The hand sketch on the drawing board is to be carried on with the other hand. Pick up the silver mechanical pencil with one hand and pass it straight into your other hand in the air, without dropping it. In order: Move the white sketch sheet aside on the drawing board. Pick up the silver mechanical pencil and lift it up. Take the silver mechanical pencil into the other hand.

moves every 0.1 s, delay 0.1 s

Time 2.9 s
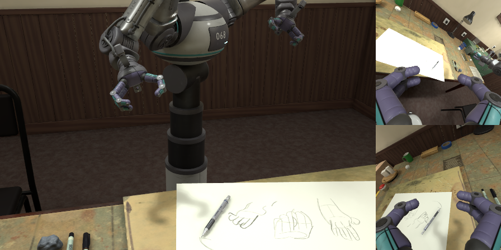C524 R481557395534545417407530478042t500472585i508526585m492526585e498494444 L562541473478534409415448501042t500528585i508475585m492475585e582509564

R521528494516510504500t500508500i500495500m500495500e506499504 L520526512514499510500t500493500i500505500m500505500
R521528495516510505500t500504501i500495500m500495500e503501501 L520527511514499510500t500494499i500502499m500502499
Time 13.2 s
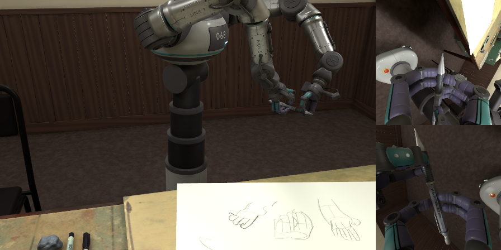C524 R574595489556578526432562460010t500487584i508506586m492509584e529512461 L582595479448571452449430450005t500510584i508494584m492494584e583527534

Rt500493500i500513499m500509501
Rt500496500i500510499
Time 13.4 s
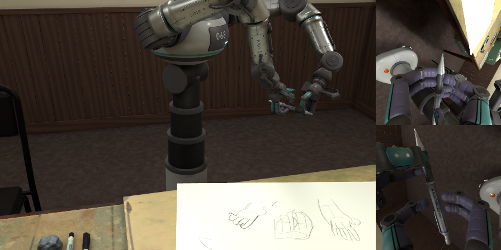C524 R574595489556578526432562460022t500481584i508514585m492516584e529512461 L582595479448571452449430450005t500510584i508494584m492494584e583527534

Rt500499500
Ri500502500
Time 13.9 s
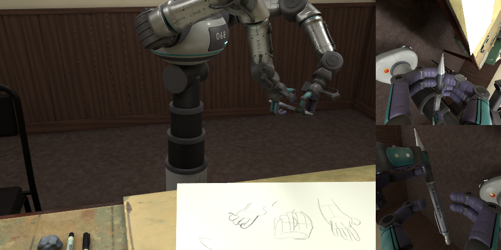C524 R574595489556578526432562460027t500480584i508519585m492519585e529512461 L581595479448571452449430450005t500510584i508494584m492494584e583527534

R494492497
R487488493
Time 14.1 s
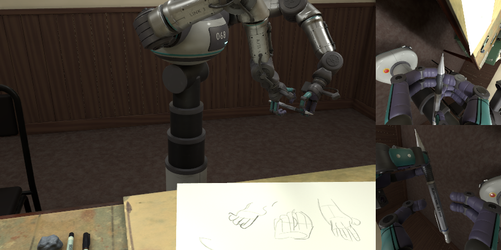C524 R573594488556578526432562460027t500480584i508519585m492519585e529512461 L582595479448571452449430450005t500510584i508494584m492494584e583527534

R481486488
R473487480
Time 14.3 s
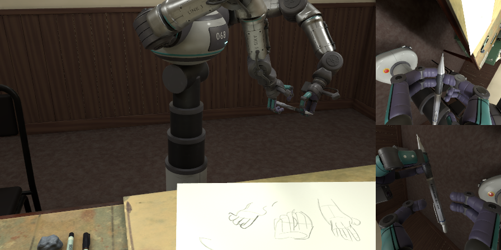C524 R570591486556578526432562460027t500480584i508519585m492519585e527509459 L582595479448571452449430450005t500510584i508494584m492494584e583527534

R465490473
R460493468
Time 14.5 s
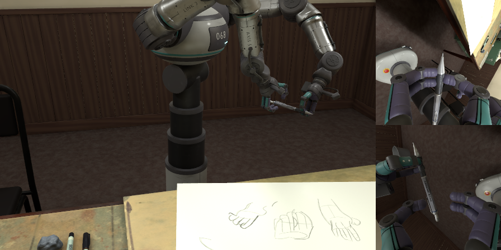C524 R564588482556578526433562460027t500480584i508519585m492519585e522506455 L582595479448571452449430450005t500510584i508494584m492494584e583527534

R458496467e465493468
R462498470e466496473
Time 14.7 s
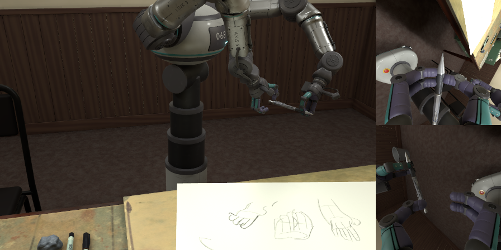C524 R553587473557578526433562460027t500480584i508519585m492519585e512503444 L581595479448571452449430450005t500510584i508494584m492494584e583527534

R471499477e470499478
R482500486e479501485
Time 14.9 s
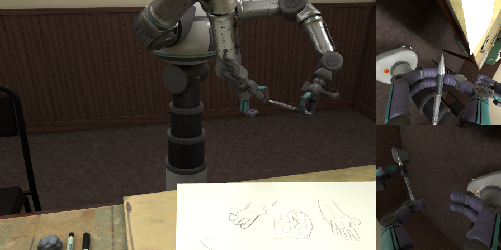C524 R546587468557578526433562460027t500480584i508519585m492519585e505503439 L581595479448571452449430450005t500510584i508494584m492494584e583527534

R492500494e491501494
Re498500499 L500499500
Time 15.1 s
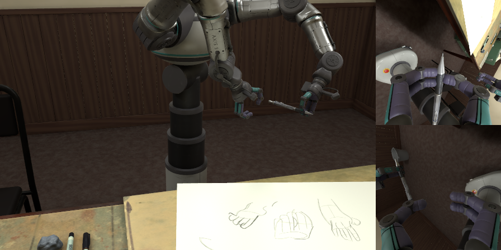C524 R544587466556578526433562460027t500480584i508519585m492519585e503503438 L581595479448571452449430450005t500510584i508494584m492494584e583527534

hold
Lt500494497i500505497m500506496
hold
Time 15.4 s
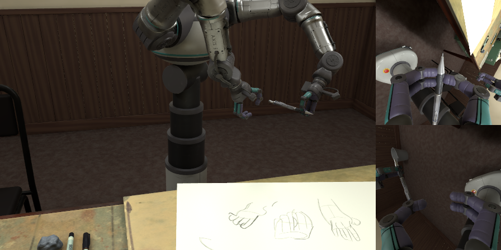C524 R544587466556578526432562460027t500480584i508519585m492519585e502503438 L582595479448571452449430450005t500510584i508494584m492494584e583527534

hold
hold
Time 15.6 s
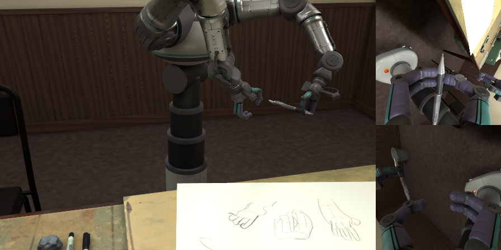C524 R544587466556578526432562460027t500480584i508519585m492519585e503503438 L581595479448571452449430450005t500510584i508494584m492494584e583527534

hold
hold
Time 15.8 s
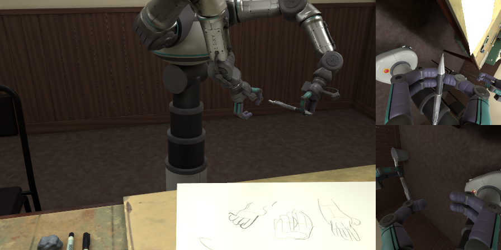C524 R544587466556578526432562460027t500480584i508519585m492519585e503503438 L581595479448571452449430450005t500510584i508494584m492494584e583527534

hold
hold
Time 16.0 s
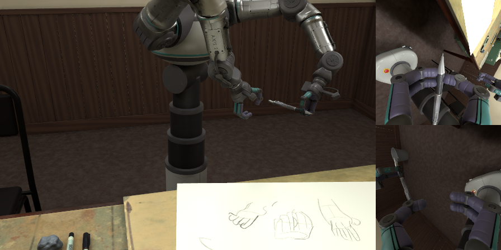C524 R544587466556578526432562460027t500480584i508519585m492519585e503503438 L581595479448571452449430450005t500510584i508494584m492494584e583527534

hold
hold
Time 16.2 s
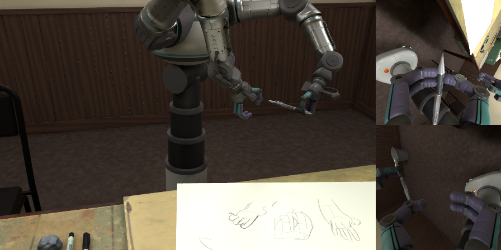C524 R544587466556578526432562460027t500480584i508519585m492519585e503503438 L581595479448571452449430450005t500510584i508494584m492494584e583527534

hold
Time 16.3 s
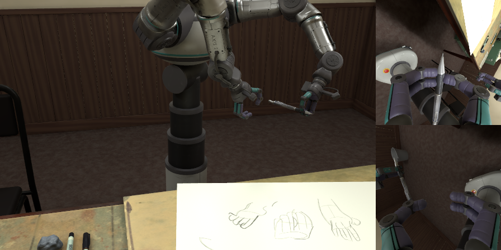C524 R544587466556578526432562460027t500480584i508519585m492519585e503503438 L581595479448571452449430450005t500510584i508494584m492494584e583527534

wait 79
Lm500507495
hold
hold
hold
hold
hold
hold
hold
hold
hold
hold
hold
hold
hold
hold
hold
hold
hold
hold
hold
hold
hold
Lt500494497m500506496
hold
hold
hold
hold
hold
hold
hold
hold
hold
hold
hold
hold
hold
hold
hold
hold
hold
hold
hold
hold
hold
hold
hold
hold
hold
hold
hold
hold
Lm500505497
done
